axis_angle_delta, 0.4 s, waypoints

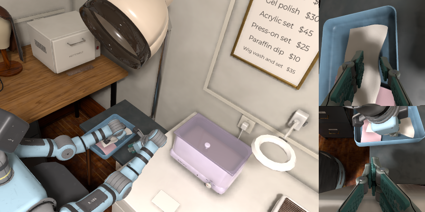R 541 -7 777, -1 57 -82, 100 1 -1, 0. L 621 164 674, 44 33 -83, 10 -94 -32, 32. Camera -64 -542 1780, 62 43 -66, 66 -74 14

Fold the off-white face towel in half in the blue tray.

right position: 0.0 0.0 0.0; rotation: -0.54 -0.81 -0.23 0.1
left position: -0.8 4.6 3.4; rotation: -0.89 -0.46 -0.08 12.5; gripper: 3.6
